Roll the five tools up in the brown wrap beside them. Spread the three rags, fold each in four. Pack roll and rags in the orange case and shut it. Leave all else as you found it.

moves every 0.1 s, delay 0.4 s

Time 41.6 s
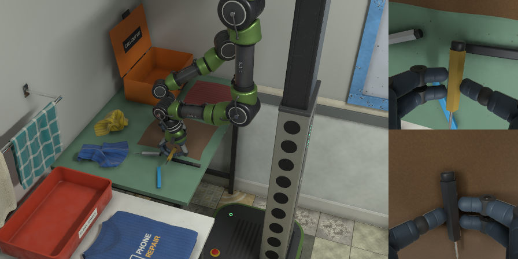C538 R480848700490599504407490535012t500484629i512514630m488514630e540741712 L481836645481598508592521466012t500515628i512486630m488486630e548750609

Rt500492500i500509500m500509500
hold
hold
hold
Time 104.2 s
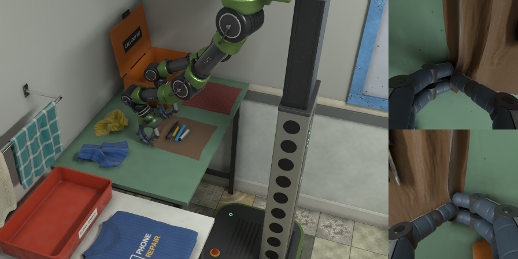C538 R475845731498600501406498535000t500496640i512508643m488508643e535750724 L455845683498600501594502465000t500506641i512492644m488491644e500746644

R503499499 Lt500485492
Ri500488495
Rt500514493
Rm500488495
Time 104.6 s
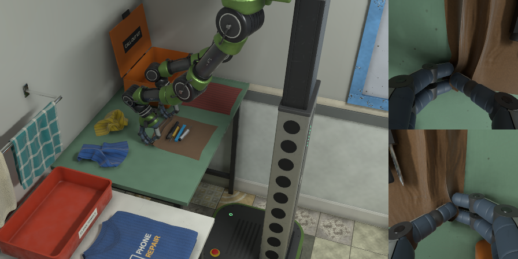C538 R476845731498600501406498535000t500496640i512507643m488508643e537750723 L457845682498600501594502465000t500505641i512492645m488492644e502747642

Ri500487495
Ri500487494m500487494
Rt500515492
Ri500487494
L501499499
R502497500500500501500i500486494m500486494 L502497499500500501500
R503494499501500502500 L503494498501500502500
R504491499502500504500 L505491498502500504500
R505487498502500506500 L506487498502500506500m500514493
R507486497502500507500 L507486497502500507500
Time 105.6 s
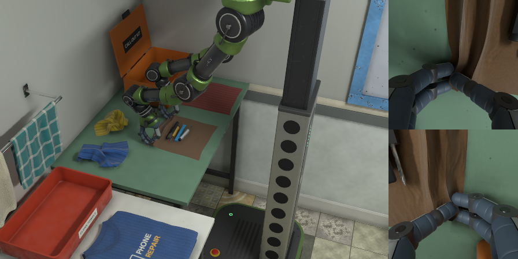C538 R476845731498600500406498535000t500496641i512507644m488507644e538751723 L457845682498600501594502465000t500505641i512492645m488492644e502748642

R507485497502500508500 L508485497502500507500
R508487497503500507500 L509487497503500507500
R510488497503500507500 L510488497503500507500
R511490496503500507500 L511490496503500507500
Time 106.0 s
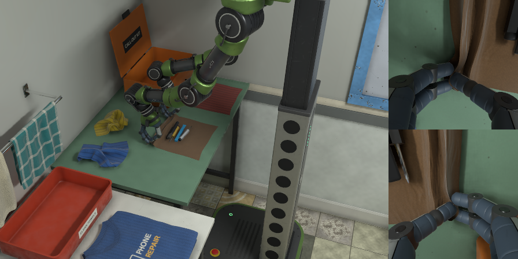C538 R477842730493600502406493535000t500496641i512507644m488507644e546755722 L458842682493600503593508465000t500505641i512492645m488492644e510753637

R512490496503500507500 L512490495502500508500
R513490496503500508500 L513490495502500508500
R513491495503500508500 L513491495503500508500
R514492495502500508500t500516491 L513492495503500507500
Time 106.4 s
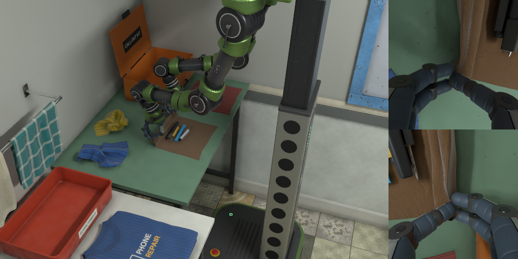C538 R479838729485599505407484534000t500495641i512507644m488507644e554757720 L460838681485599506593516466000t500505641i512492645m488492644e517756632

R514493495502500508500 L514494494503500507500
R514496495503500508500 L514496495503500508500
R515498495503500508500 L515497495503500509500
R515499494503500509500 L516499494503500509500
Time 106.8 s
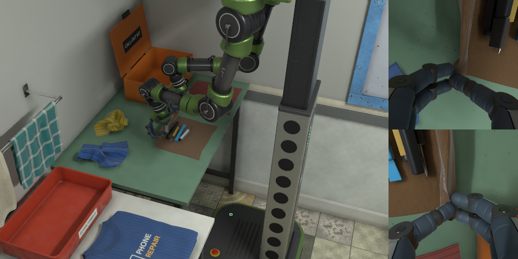C538 R483834728475596509410473533000t500495641i512507644m488507644e567760718 L464834679475596509590527466000t500504640i512492645m488492644e528760624

R516500494503500509500 L516500494503500509500
R516501494503500509500 L516501494503500509500
R516501495503500509500 L515501494503500509500
R515502495503500509500 L515502494504500509500
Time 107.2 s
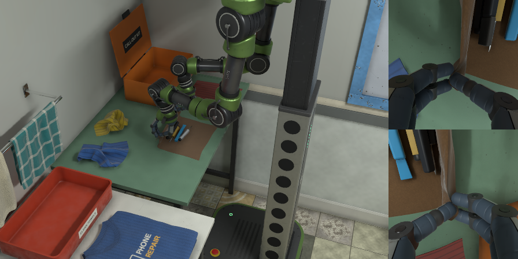C538 R488833726466593512413464532000t500496641i512507644m488507644e578761716 L469833678466593513587537468000t500504640i512492645m488492644e536761617

R515503495503500508500 L515503495504500508500
R515504494503500508500 L515504495503500508500
R515505495503500508500 L515505495503500508500
R513504496503500507500 L513504495502500507500i500515493
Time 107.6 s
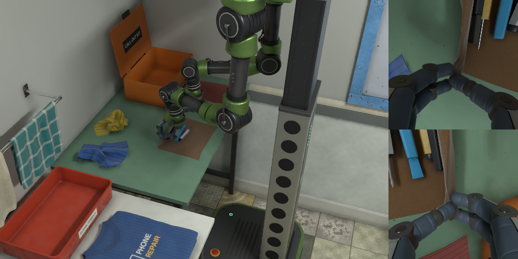C538 R493833725457589515417454531000t500495641i512507644m488507644e587761716 L474833676457589515583546469000t500504640i512492645m488493644e542761612

R510503497502500505500 L510503496502500505500
R506501497
L503501499
L501500499
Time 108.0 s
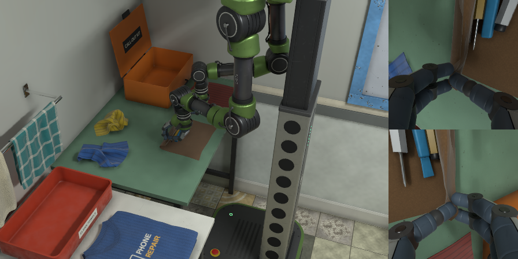C538 R498834723448583519422444529000t500495641i512506644m488507644e599759716 L479834674447583519578556471000t500504640i512492645m488493644e549760603

hold
hold
R502500500500500501500 L502500499
R504501499 L504501499500500501500
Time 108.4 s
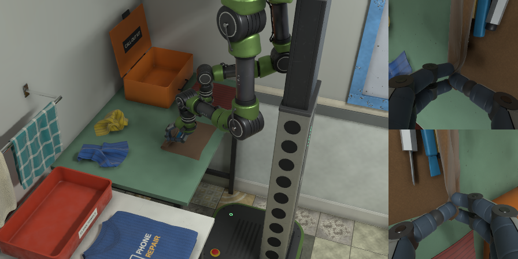C538 R500835722445581520424441528000t500495641i512506644m488507644e601759716 L481835673445581520576559472000t500504640i512492645m488493644e550760601

R507502498500500502500 L507501498501500502500
R508502497501500502500 L509502497
R510502497501500502500 L510502496501500502500
R510502496501500502500 L510503496501500502500
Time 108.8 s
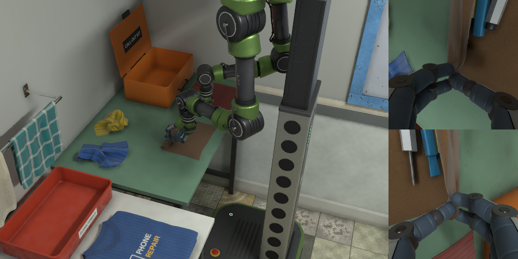C538 R500835722445581520424441528000t500495641i512506644m488507644e601759716 L481835673445581520576559472000t500504640i512492645m488493644e551760601

R510503497501500502500 L510503496501500502500
R509503497501500502500 L509503496500500502500
R509504497 L509503497500500502500
R508504497500500502500 L509503497
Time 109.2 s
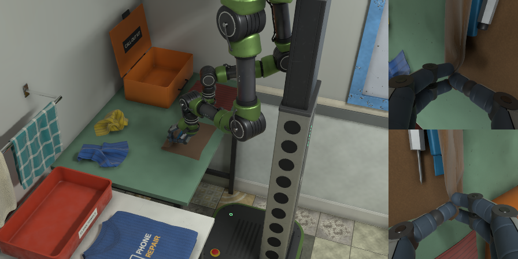C538 R503836721443579521426439528000t500495641i512506644m488507644e604758717 L484836672443579521575561473000t500504640i512492645m488493644e552760599

R508504497 L509504497501500501500
R509505497 L508505497
R508505497501500501500 L508505497501501501500
R508505497 L508505497
